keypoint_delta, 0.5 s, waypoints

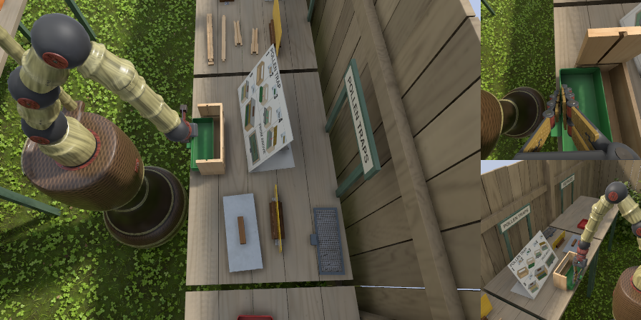R -248 1095 596, -1 89 46, 100 0 2, 2. Base. Camera 1990, -4 92 39, 100 4 0

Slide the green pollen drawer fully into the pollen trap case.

R540501501505501500496500500 B500500500
